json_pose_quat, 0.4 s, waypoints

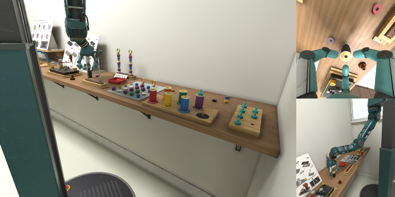R 159 531 57, 0 0 -100, -92 -38 1, 42, tips 0 -29 137, 26 15 137, -26 15 137. Base. Camera 12 -619 278, 43 83 -36, 89 -46 3
{"arm": {"position": [0.159, 0.531, 0.057], "rotation": [0.002, 0.831, -0.557, -0.001], "gripper": 0.042, "thumb": [0.000, -0.029, 0.137], "index": [0.026, 0.015, 0.137], "middle": [-0.026, 0.015, 0.137]}, "base": [0.000, 0.000, 0.000]}

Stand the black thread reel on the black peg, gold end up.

{"arm": {"position": [0.160, 0.528, 0.041], "rotation": [-0.001, 0.833, -0.554, 0.001], "gripper": 0.027, "thumb": [0.000, -0.022, 0.137], "index": [0.020, 0.011, 0.137], "middle": [-0.018, 0.010, 0.137]}, "base": [0.000, 0.000, 0.001]}
